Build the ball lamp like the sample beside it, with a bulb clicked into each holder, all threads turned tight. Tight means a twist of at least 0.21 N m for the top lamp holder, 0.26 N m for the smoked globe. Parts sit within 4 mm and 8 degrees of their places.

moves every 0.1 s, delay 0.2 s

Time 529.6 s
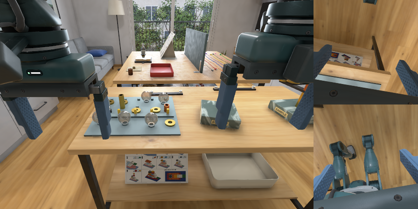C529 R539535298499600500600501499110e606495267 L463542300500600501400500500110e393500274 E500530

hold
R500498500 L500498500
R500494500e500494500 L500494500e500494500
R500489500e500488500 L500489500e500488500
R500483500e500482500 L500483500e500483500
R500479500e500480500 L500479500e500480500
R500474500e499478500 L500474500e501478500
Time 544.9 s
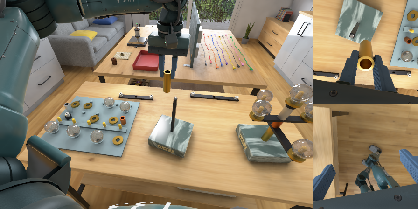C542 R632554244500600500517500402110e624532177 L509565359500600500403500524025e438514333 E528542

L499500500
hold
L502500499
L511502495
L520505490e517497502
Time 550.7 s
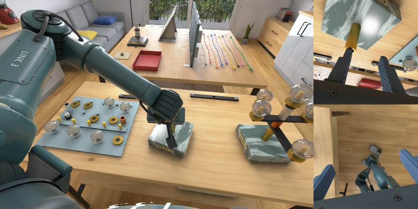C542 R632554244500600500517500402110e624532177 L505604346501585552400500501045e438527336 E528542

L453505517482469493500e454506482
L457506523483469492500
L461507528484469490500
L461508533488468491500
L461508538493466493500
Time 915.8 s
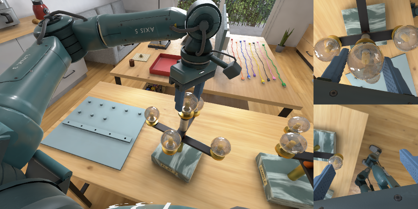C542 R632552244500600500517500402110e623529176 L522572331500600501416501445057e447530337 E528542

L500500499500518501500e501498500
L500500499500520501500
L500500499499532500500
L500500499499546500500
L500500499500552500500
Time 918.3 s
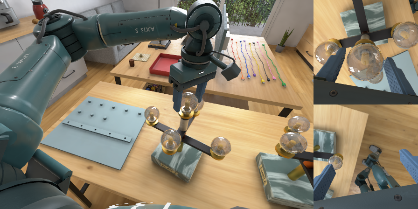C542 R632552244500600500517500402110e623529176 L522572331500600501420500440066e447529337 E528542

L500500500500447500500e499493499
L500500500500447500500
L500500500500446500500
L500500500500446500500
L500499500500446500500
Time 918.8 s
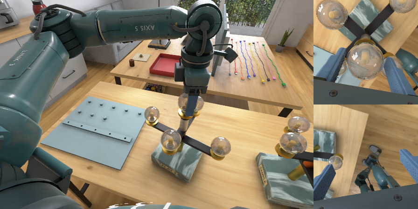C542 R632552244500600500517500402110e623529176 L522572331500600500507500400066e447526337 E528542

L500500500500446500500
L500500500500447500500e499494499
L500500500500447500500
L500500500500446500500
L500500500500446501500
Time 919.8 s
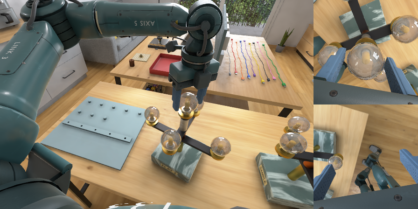C542 R632552244500600500517500402110e623529176 L522572331500600500588500548066e446521336 E528542

hold
hold
L500500500500507500488
L500500500500516500500
L500500500500531500500
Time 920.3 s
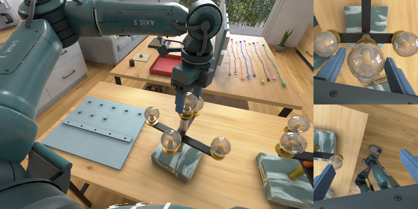C542 R632552244500600500517500402110e623529176 L522572331500600500571500571066e446520336 E528542

L500500500500546500495
L500500500500553500500
L500500500500554500500
L500500500499553499500e499504501
L500500500499553499500
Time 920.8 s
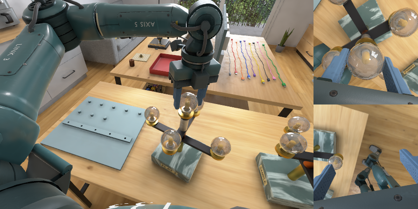C542 R632552244500600500517500402110e623529176 L522572331500600501599500514056e447523336 E528542

L500500500500554500500
L500500500500554499500
L500500500500554499500
L500500500500554499500
L501500500499554499500e500502500
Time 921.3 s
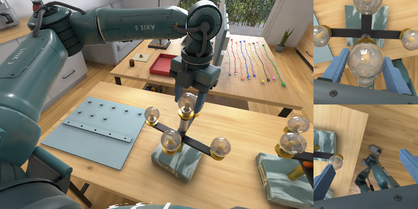C542 R632553244500600500517500402110e623529176 L522572331500600500566500425056e447526337 E528542

L501500499499554500500
L501500499499554500500
L501500499499554499500
L500500499499554499500
L500500499499554500500
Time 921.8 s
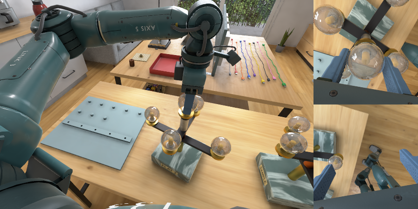C542 R632552244500600500517500402110e623529176 L522572331499600501471501404056e447527337 E528542

L500500499499554500500
L500500499499553500500e502501500
L500500499500553500500
L500500499500554500500
L500500499500554500500
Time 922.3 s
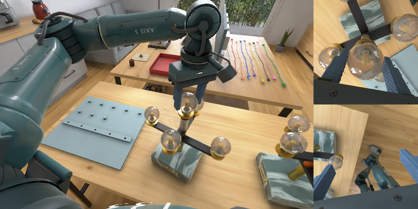C542 R632552244500600500517500402110e623529176 L522572331500600500404500472056e447530337 E528542

L500500499500554500500
L500500499500554500500
L500500499500550500500
L500500499500532500500
L500500499500512500500
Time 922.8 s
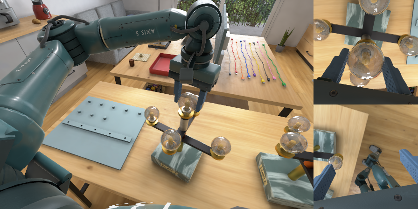C542 R632552244500600500517500402110e623529176 L522572331500600500425500566056e448532338 E528542

hold
hold
L500500499500493500510
L500500499500483500500e498496500
L499500500500467500500
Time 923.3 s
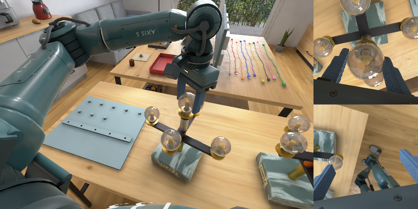C542 R632552244500600500517500402110e623529176 L522572331500600500447500585056e448533338 E528542

L499500501500453500500
L500500500500446500500
L500500500500445500500
L500500500500445500500e500493499
L500500500499445500500
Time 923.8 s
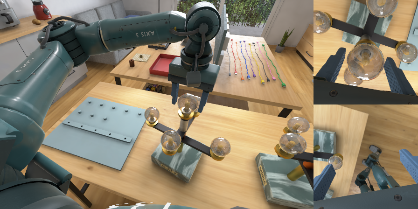C542 R632553244500600500517500402110e623530176 L522573331500600501406500534066e448532338 E528542

L500500500499445500500
L500500500500445500500
L500500500500445500500
L500500500500445500500
L500500500500445501500
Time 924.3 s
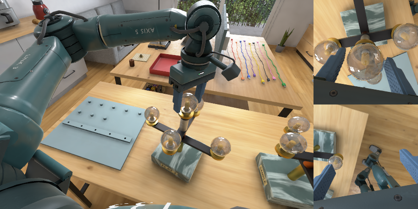C542 R632552244500600500517500402110e623529176 L522572331500600500422500437066e447529337 E528542

L500500500500445501500e500493499
L500500500500445500500
L500500500500445500500
L500500500500445500500
L500499500500445500500
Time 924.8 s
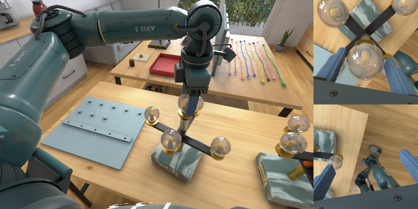C542 R632552244500600500517500402110e623529176 L522572331500600500513500401066e447527337 E528542

L500500500500446500500
L500500500500445501500e500493499
L500500500500445501500
L500500500500445500500
L500500500500445500500
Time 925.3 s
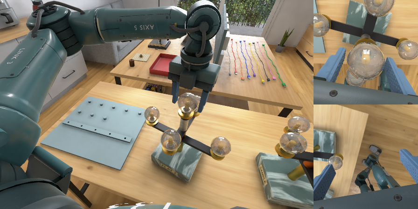C542 R632552244500600500517500402110e623529176 L522572331500600500592500460066e447525337 E528542

L500500500500445500500e500492498
L500500500500445501500
L500500499500449501500
L500500500500468500500
hold
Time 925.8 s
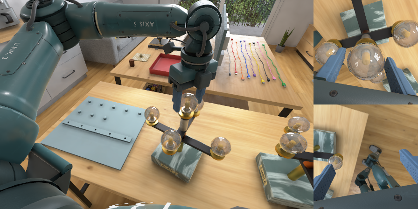C542 R632552244500600500517500402110e623529176 L522572331500600500582500558066e446521336 E528542

L500500500500498500500
hold
hold
L500500500500507500487
L500500500500516500500
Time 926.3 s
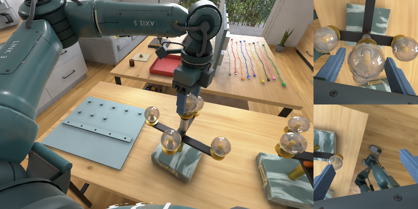C542 R632552244500600500517500402110e623529176 L522572331500600500562500579066e446520336 E528542

L500500500500531500500
L500500499500545500500
L500500499500551500500
L500500499500552500497e500503501
L500500499499552499500
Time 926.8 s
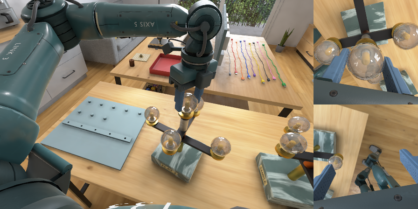C542 R632552244500600500517500402110e623529176 L522572331500600500589500545056e447522336 E528542

L500500499499550500500
L500500500500538500500
L500500500500525499500
L500500500500519500500
L500500500500517500500
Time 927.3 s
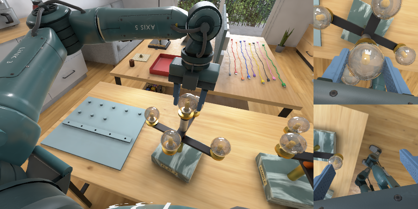C542 R632553244500600500517500402110e623529176 L522573331500600500592500460056e447525337 E528542

L500500500500517499500
L500500500500519500500
L500500500500531500500
L500500500500545499500
L500500500500551499500e500502500
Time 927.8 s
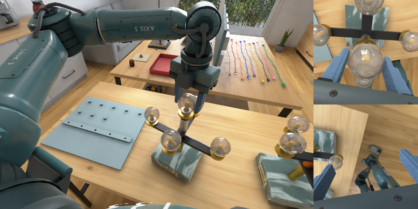C542 R632553244500600500517500402110e623529176 L522573331500600500572501431056e447526337 E528542

L500500499499552500500
L500500499499552500500
L500500499499552500500
L500500499500552499500
L500500499499552499500
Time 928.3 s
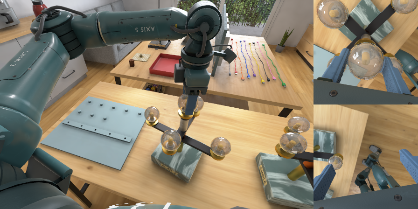C542 R632552244500600500517500402110e623529176 L522573331500600500490500400056e447528337 E528542

L500500499499552500500
L500500499500553500500e501500500
L500500499500553500500
L500500499500550500500
L500500499500538500500
